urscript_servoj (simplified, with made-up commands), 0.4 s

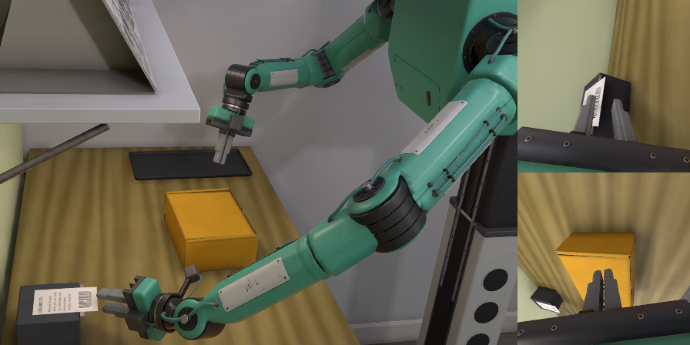R joints 13 49 -30 116 55 -70 120, 506 -247 158, 29 37 -88, -94 -8 -34, 3. L joints 58 29 -104 46 51 32 130, 795 213 78, 74 -63 -24, -31 0 -95, 24. Torso joints 868. Base. Camera 822 1290 862, -24 -87 -42, -97 22 9
right: servoj([0.2276, 0.8573, -0.5257, 2.0296, 0.9665, -1.2194, 2.0960])
right: rq_move(248)
left: servoj([1.0045, 0.5091, -1.8132, 0.8054, 0.8865, 0.5634, 2.2645])
left: rq_move(200)
set_torso([0.868])
set_base([0.000, 0.000, 0.0000])

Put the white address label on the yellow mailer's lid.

right: servoj([0.2269, 0.8576, -0.5257, 2.0317, 0.9654, -1.2197, 2.0976])
right: rq_move(240)
left: servoj([1.0232, 0.4475, -1.8573, 0.6845, 0.8531, 0.6073, 2.3617])
